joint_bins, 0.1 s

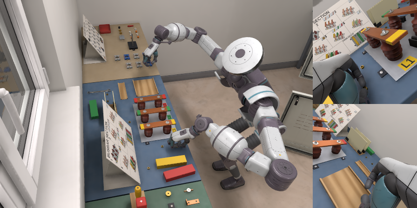R joints 147 83 -86 114 96 -73 9, 658 -417 161, 0 0 -100, 91 41 0, 7, tips 24 39 133, 26 77 135, 9 54 93. L joints 130 77 -88 137 58 -69 59, 629 265 5, 8 0 -100, -99 13 -8, 0, tips 24 -44 133, 27 -71 135, 9 -54 88. Torso joints 244. Base. Camera 988 1241 1262, -17 -73 -66, -98 21 2

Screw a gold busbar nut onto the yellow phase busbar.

128 128 128 128 128 128 128 14 128 128 128 128 128 128 128 128 128 130 127 130 128 131 124 129 0 128 127 128 128 129 128 128 128 127 128 128 128 128
